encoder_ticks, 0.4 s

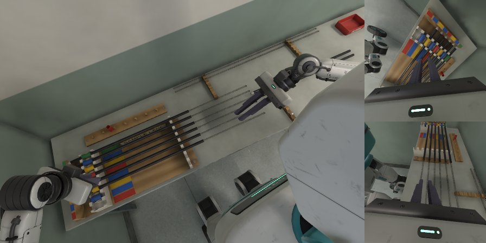R joints 45 74 -54 121 -64 55 -52, 373 -146 101, 5 77 -64, 99 -12 -7, 17. L joints 124 82 -112 112 94 -89 -21, 422 409 168, 19 -2 -98, 76 63 13, 19. Torso joints 268. Base. Camera 201 147 775, 37 -13 -92, -50 -86 -8
2558,2889,1430,3422,1321,2674,1459,17,3463,2978,771,3320,3123,1037,1805,19,268,0,0,2048

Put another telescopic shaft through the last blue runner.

2466,3077,1469,3314,1547,2719,1098,17,3463,2978,771,3320,3122,1037,1806,19,268,0,0,2048
